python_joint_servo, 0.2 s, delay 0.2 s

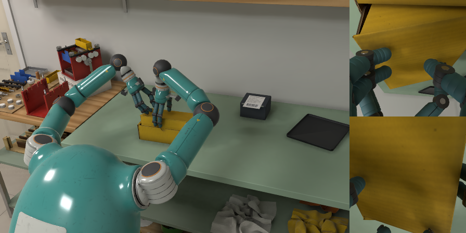R joints 128 39 -64 73 -86 98 62, 583 10 103, 9 11 -99, -99 -5 -10, 100, tips 0 -59 146, 12 58 146, -12 59 146. L joints 107 55 -38 81 -74 93 58, 582 70 134, -1 -59 -81, 100 4 -4, 37, tips 0 27 145, 12 -26 147, -12 -26 146. Torso joints 328. Base. Camera -698 -751 942, 76 42 -49, 45 -89 -7
right.servo_j([2.235, 0.674, -1.121, 1.281, -1.496, 1.713, 1.074])
right.gripper.move(0.100)
right.move_thumb(0.000, -0.059, 0.146)
right.move_index(0.012, 0.058, 0.146)
right.move_middle(-0.012, 0.059, 0.146)
left.servo_j([1.875, 0.954, -0.662, 1.419, -1.299, 1.616, 1.010])
left.gripper.move(0.037)
left.move_thumb(0.000, 0.027, 0.145)
left.move_index(0.012, -0.026, 0.147)
left.move_middle(-0.012, -0.026, 0.146)
torso.move(0.328)
base.move(0.000, 0.000, 0.000)

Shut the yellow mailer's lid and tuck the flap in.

right.servo_j([2.261, 0.758, -1.084, 1.369, -1.452, 1.763, 1.103])
right.gripper.move(0.082)
right.move_thumb(0.000, -0.047, 0.146)
right.move_index(0.012, 0.050, 0.147)
right.move_middle(-0.012, 0.058, 0.146)
left.servo_j([1.805, 0.995, -0.663, 1.559, -1.364, 1.514, 1.095])
left.gripper.move(0.039)
left.move_index(0.012, -0.032, 0.147)
left.move_middle(-0.012, -0.027, 0.147)
